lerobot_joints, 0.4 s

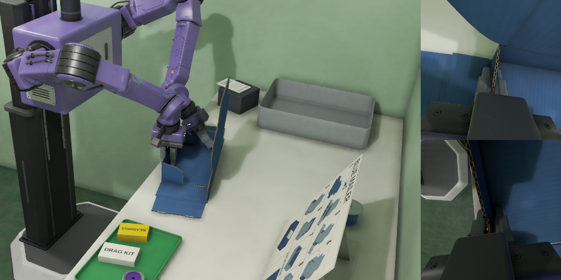R joints 117 25 48 111 -54 -57 -20, 427 -68 779, -3 11 -99, 97 24 0, 18. L joints 125 6 37 117 -101 -62 150, 503 89 782, 60 15 -78, 24 -97 0, 6. Torso joints 650. Base. Camera 1028 -1306 1670, -30 81 -51, 92 39 7
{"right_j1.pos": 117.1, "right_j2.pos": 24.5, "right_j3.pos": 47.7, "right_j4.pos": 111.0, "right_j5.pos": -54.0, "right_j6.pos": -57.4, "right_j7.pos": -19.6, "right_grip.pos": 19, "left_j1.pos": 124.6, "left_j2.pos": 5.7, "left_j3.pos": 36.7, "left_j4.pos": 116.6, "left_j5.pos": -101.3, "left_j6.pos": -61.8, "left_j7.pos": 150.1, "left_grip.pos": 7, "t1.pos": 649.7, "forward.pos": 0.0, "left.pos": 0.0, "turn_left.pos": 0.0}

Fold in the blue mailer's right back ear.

{"right_j1.pos": 124.7, "right_j2.pos": 30.3, "right_j3.pos": 50.4, "right_j4.pos": 112.7, "right_j5.pos": -43.6, "right_j6.pos": -66.2, "right_j7.pos": -19.1, "right_grip.pos": 19, "left_j1.pos": 123.9, "left_j2.pos": 5.4, "left_j3.pos": 36.4, "left_j4.pos": 115.9, "left_j5.pos": -101.0, "left_j6.pos": -61.6, "left_j7.pos": 150.0, "left_grip.pos": 0, "t1.pos": 648.2, "forward.pos": 0.0, "left.pos": 0.0, "turn_left.pos": 0.0}
